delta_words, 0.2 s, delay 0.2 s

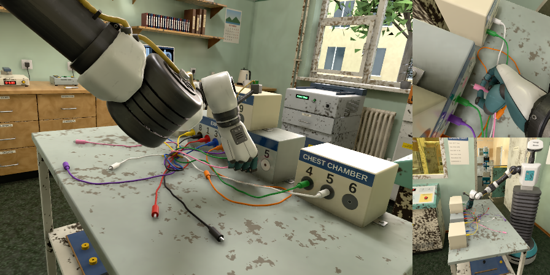R 115 274 715, 5 83 55, 55 44 -71, 1, tips 18 35 106, 19 57 108, 7 45 62, -10 42 56, -22 42 51. Base. Camera 1109, 2 27 96, 100 -8 0

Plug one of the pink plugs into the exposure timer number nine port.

R right 2 down 4 away 2 tipaway 0 close 1t502523485i505477482m500500500r500500500l500500500 B500500500
